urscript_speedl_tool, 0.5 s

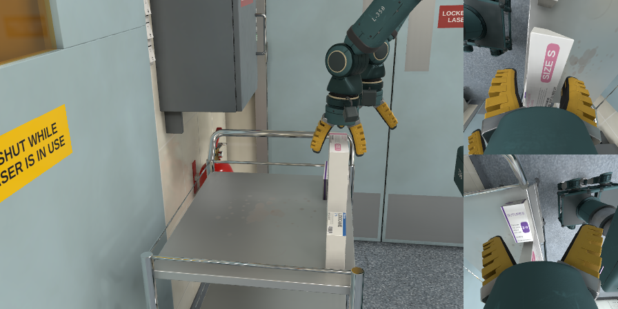R 324 376 1185, 0 100 0, 98 0 -20, 86. L 219 369 1014, -6 100 1, -98 -6 18, 65. Camera 541, -1 34 94, 100 4 0

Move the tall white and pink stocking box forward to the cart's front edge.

speedl(in_tool([0.000, 0.000, 0.000, 0.00, 0.00, 0.00]), a=5) # right
rq_move(2) # right
speedl(in_tool([0.000, -0.001, -0.038, 0.00, 0.00, 0.00]), a=5) # left
rq_move(68) # left
